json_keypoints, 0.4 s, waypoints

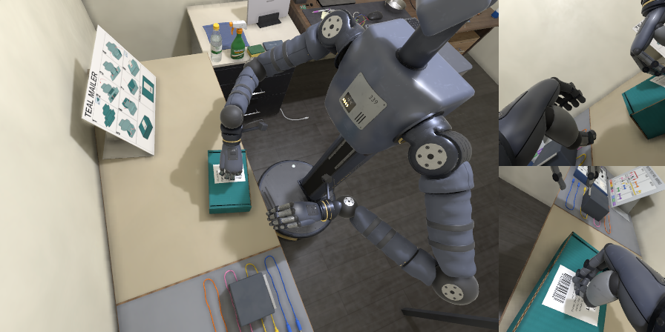R 470 -49 918, 0 0 -100, 34 94 0, 0, tips 14 39 122, 22 48 125, 4 48 124, -13 51 122, -28 53 110. L 418 160 968, 69 -19 -70, -68 18 -71, 52, tips 15 -13 124, 21 -80 125, 4 -80 125, -13 -81 122, -28 -83 110. Base. Camera 669 267 1747, -28 -35 -90, -90 42 12
{"right": {"points": [470.3, -49.2, 1038.3, 466.6, -58.2, 918.2, 473.3, -39.4, 918.3], "thumb": [14.2, 38.7, 121.6], "index": [21.9, 47.8, 124.5], "middle": [4.1, 48.5, 124.3], "ring": [-13.0, 50.7, 121.9], "little": [-27.7, 53.0, 109.5]}, "left": {"points": [335.9, 183.4, 1051.5, 394.1, 166.6, 941.9, 442.7, 153.7, 993.3], "thumb": [14.6, -13.1, 124.3], "index": [21.0, -79.9, 125.2], "middle": [3.8, -80.1, 125.1], "ring": [-13.0, -80.5, 121.9], "little": [-27.5, -82.7, 109.5]}, "base": [0.0, 0.0, 0.000]}

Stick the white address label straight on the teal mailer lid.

{"right": {"points": [499.6, -57.0, 1028.5, 497.4, -66.6, 908.4, 504.1, -47.4, 908.5], "thumb": [15.1, 43.3, 120.3], "index": [21.6, 45.1, 123.3], "middle": [4.1, 47.3, 123.7], "ring": [-13.0, 50.9, 121.9], "little": [-27.8, 53.9, 109.5]}, "left": {"points": [337.2, 182.4, 1051.8, 394.3, 166.4, 941.4, 443.3, 152.8, 992.1], "thumb": [14.7, -13.0, 124.3], "middle": [3.9, -79.9, 125.1], "ring": [-13.0, -80.7, 121.9], "little": [-27.5, -83.4, 109.5]}}
